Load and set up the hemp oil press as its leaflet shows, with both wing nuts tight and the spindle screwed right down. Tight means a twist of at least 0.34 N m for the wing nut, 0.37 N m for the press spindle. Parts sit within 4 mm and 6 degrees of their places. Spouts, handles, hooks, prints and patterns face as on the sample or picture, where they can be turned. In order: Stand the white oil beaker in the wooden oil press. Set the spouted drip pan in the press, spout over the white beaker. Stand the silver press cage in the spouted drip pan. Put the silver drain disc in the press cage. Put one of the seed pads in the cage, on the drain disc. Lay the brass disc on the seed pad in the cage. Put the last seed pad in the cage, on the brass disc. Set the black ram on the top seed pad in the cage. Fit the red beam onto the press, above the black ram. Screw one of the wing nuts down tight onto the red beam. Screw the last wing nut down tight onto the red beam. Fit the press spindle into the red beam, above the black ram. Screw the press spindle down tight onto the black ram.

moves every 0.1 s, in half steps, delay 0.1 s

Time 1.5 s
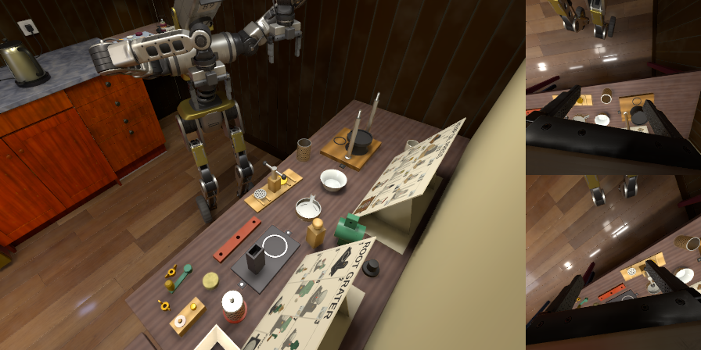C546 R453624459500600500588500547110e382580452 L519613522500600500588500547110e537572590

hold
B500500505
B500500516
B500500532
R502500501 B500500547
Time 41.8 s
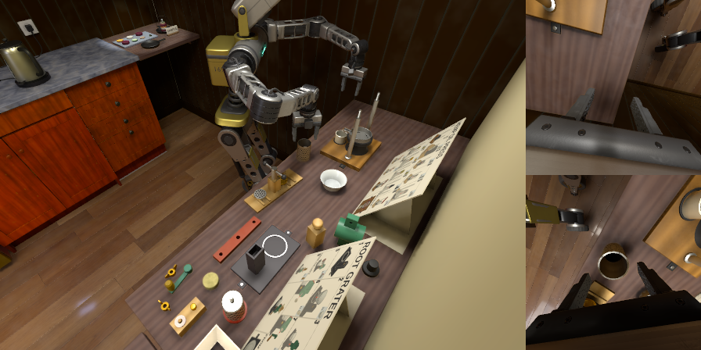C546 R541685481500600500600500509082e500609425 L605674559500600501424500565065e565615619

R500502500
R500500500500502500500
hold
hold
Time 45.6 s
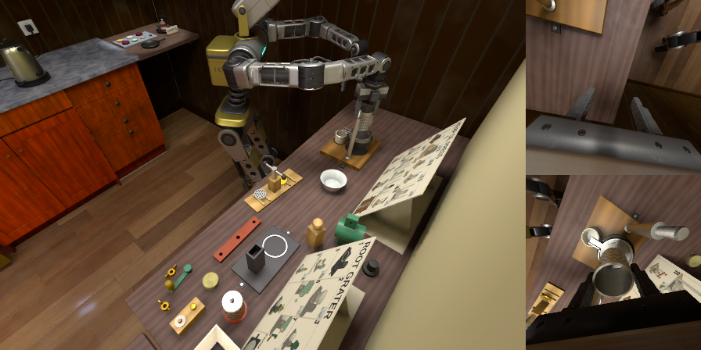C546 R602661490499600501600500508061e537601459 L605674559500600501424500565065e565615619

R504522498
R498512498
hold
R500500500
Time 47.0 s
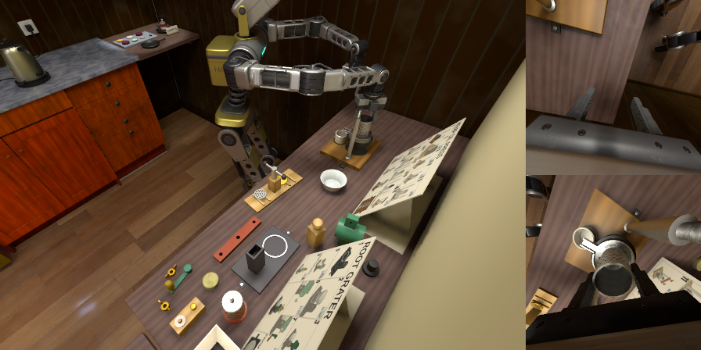C546 R604672489500600500600500508061e538607460 L605674559500600501424500565065e565615619

R500506500
R498504500
hold
R500498500
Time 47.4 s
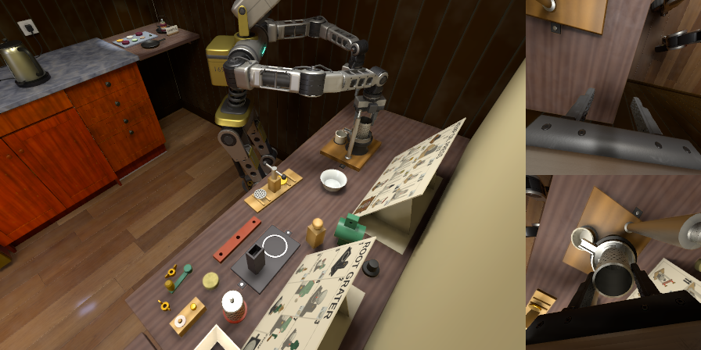C546 R604674489500600500600500508061e538608460 L605674559500600501424500565065e565615619

hold
hold
R500500500500500500512
hold
hold
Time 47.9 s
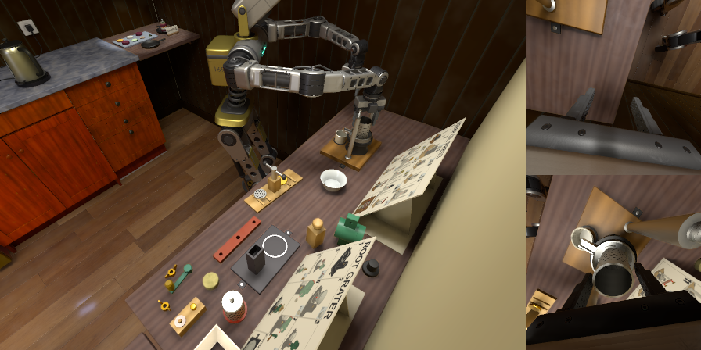C546 R604674489500600500600500508073e538608460 L605674559500600501424500565065e565615619

hold
R498470500
R498438502500502500500
R492422508500506500500
R483426515500506500500
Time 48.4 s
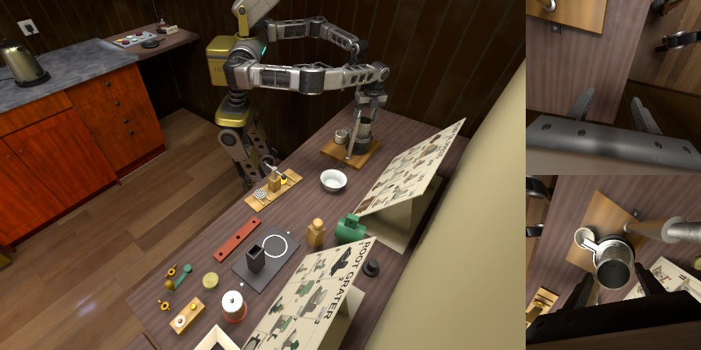C546 R604667489500600500600500507073e538605460 L605674559500600501424500565065e565615619

R463446531500506500500
R444476546500508502497e483470483
R428504551500508502500
R416522549500506502500
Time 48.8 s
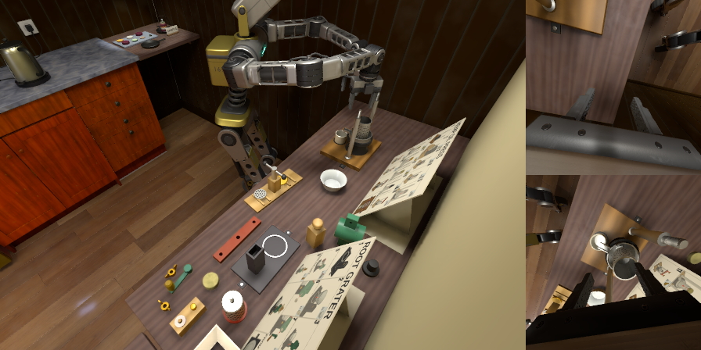C546 R597656494500600500600500503073e535597457 L605674559500600501424500565065e565615619

R409528521500506500500
R408522489502508500500
R410516455502508502500
R411512429500506502500
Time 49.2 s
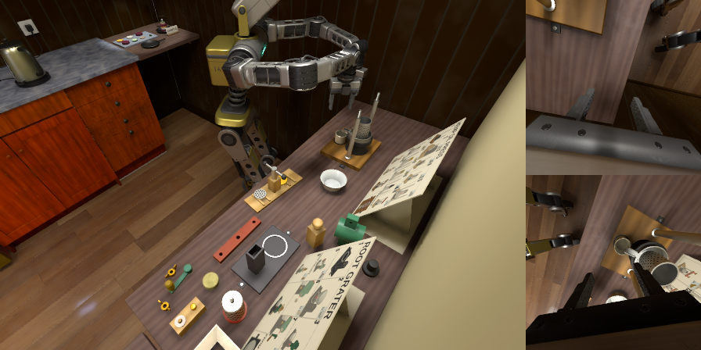C546 R576660500500600500600500496070e528596447 L605674559500600501424500565065e565615619

R411510417500506502500
R409508413500508502500e395510428
R409508413500508502500e388518436
R411510413500506502500e380530444
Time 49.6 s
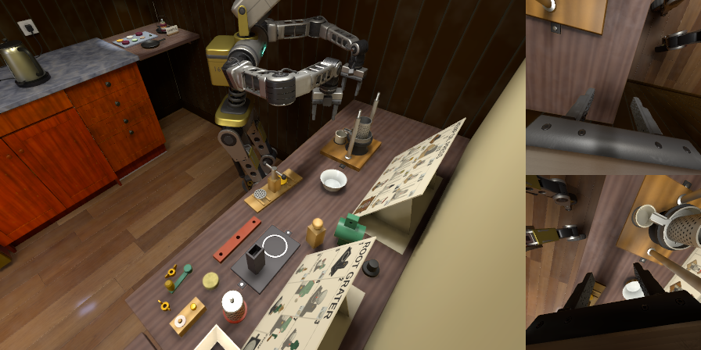C546 R556663483500600500600500491070e508598431 L605674559500600501424500565065e565615619

R411510411500506502500e372536457
R409508413500506500497
R409508413500506500500
R411510411498506502500
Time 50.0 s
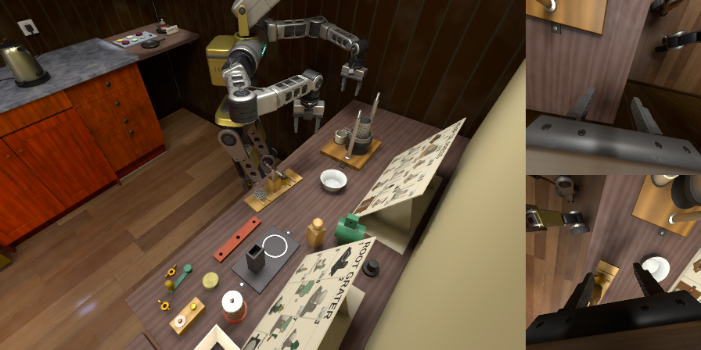C546 R536664465500600501599500486067e479607420 L605674559500600501424500565065e565615619

R411510411498506502500
R409508411498508502500e371566537
R409508411500508502500
R411512413500506502500e392542556
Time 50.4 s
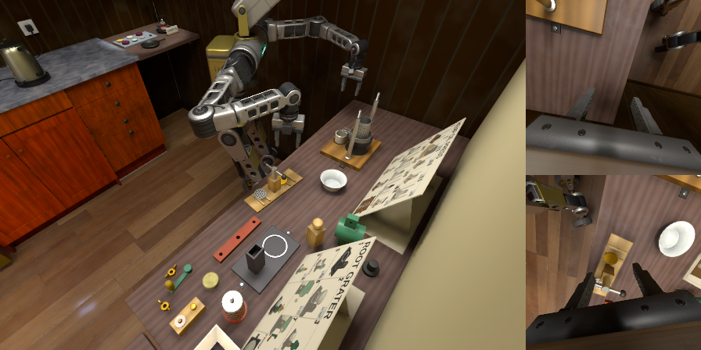C546 R516666446500600501598500480067e448620424 L605674559500600501424500565065e565615619

R413518415498506502500e406508555
R419524421498506502500
R436544438498508502500
R456568458500508502500
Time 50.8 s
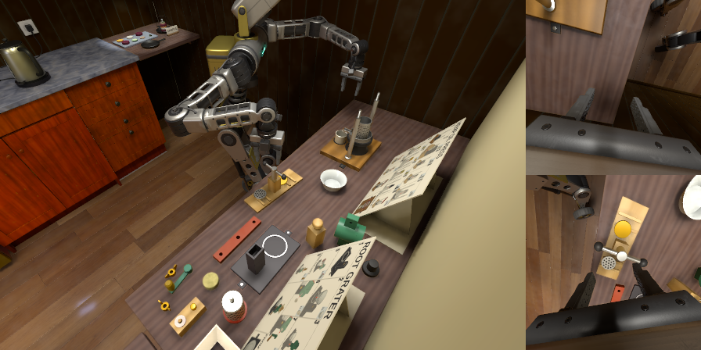C546 R498670428500600501597500475067e427625436 L605674559500600501424500565065e565615619

R477588477500506502500e485504515
R490596490e498508504
R498584496498504500500e504506498
R500566498e510506494
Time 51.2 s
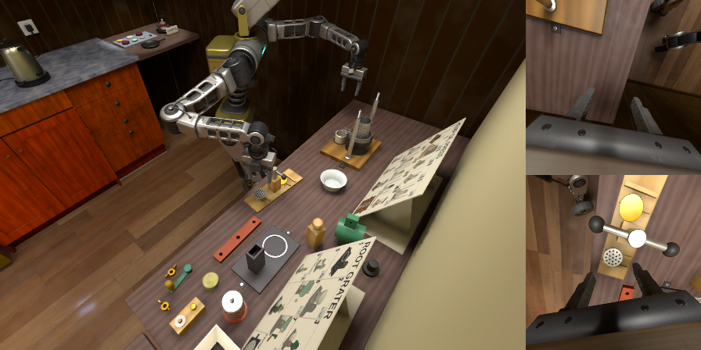C546 R492688422499600501596501471067e423626440 L605674559500600501424500565065e565615619

R500542500
R498522500
R500510500
hold
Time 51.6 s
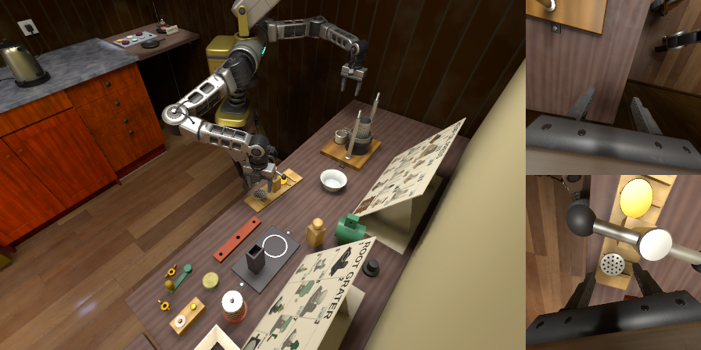C546 R491699422499600501595501470067e424627439 L605674559500600501424500565065e565615619

hold
R500500500
hold
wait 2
R500512500
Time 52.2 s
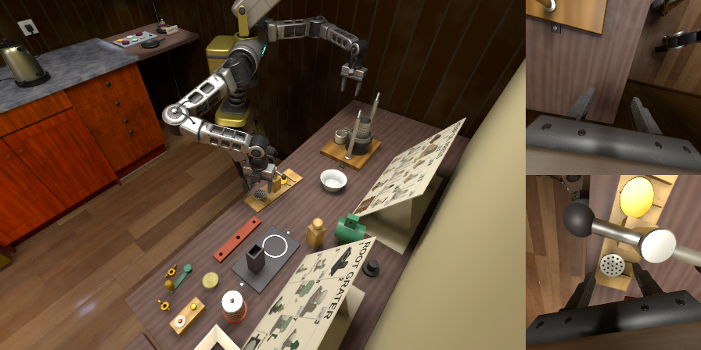C546 R492699422499600501595501470067e424627439 L605674559500600501424500565065e565615619

R498522502
R498528502
R498530500498500498500e504508500
R498522500e500512504
